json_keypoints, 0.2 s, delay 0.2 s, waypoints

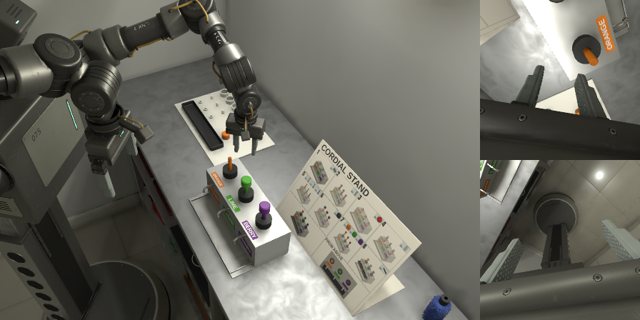R 381 -139 511, 0 0 -100, 0 -100 0, 110. L 564 261 224, 0 0 -100, -100 4 0, 44. Base. Camera 752 -681 1171, -15 68 -72, 98 21 0
{"right": {"points": [380.9, -138.8, 630.7, 380.9, -73.8, 510.7, 380.9, -203.8, 510.7]}, "left": {"points": [564.7, 261.1, 344.3, 532.5, 262.1, 224.3, 596.4, 259.3, 224.2]}, "base": [0.0, 0.0, 0.000]}

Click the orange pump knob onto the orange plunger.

{"right": {"points": [381.0, -140.2, 630.2, 381.2, -75.1, 510.3, 381.1, -205.1, 510.2]}, "left": {"points": [527.5, 354.8, 300.8, 495.7, 358.8, 180.9, 559.0, 350.0, 180.8]}, "base": [0.1, 0.0, 0.000]}
